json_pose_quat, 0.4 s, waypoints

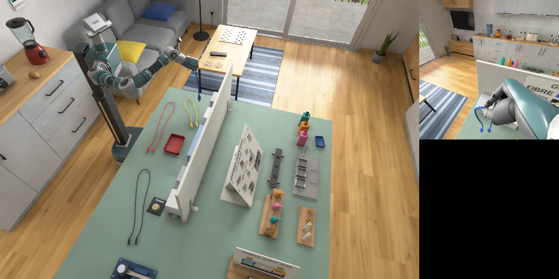R 701 -35 1249, 7 54 -84, 99 -14 0, 0, tips 15 37 125, 16 52 126, 6 45 63, -10 43 56, -22 42 51. Base. Camera 979 -1403 2289, -8 59 -80, 99 12 -1
{"arm": {"position": [0.701, -0.035, 1.249], "rotation": [0.186, -0.723, -0.630, -0.214], "gripper": 0.000, "thumb": [0.015, 0.037, 0.125], "index": [0.016, 0.052, 0.126], "middle": [0.006, 0.045, 0.063], "ring": [-0.010, 0.043, 0.056], "little": [-0.022, 0.042, 0.051]}, "base": [0.000, 0.000, 0.000]}

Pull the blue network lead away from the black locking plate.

{"arm": {"position": [0.741, -0.040, 1.210], "rotation": [0.183, -0.733, -0.619, -0.216], "thumb": [0.017, 0.057, 0.117], "index": [0.020, 0.032, 0.117], "ring": [-0.010, 0.042, 0.056], "little": [-0.021, 0.041, 0.051]}}
